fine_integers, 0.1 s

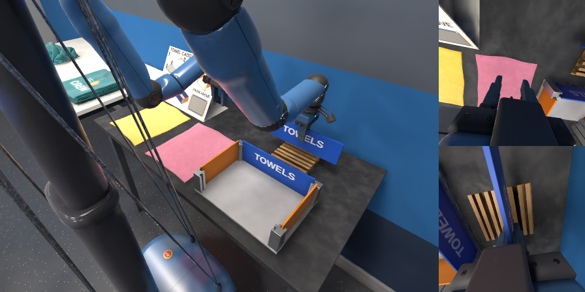R 616 -184 914, 0 0 -100, 100 1 0, 10. L 508 169 987, 0 0 -100, 1 -100 0, 42. Base. Camera -157 -479 1502, 55 54 -64, 69 -72 -1
61567,-18377,91354,-22115,-22309,0,993,50836,16881,98689,31389,145,-42,4213,0,0,0

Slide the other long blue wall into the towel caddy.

60548,-18352,96247,-22110,-22304,9,0,50782,16893,98720,31389,145,-29,4213,-7,-4,-3
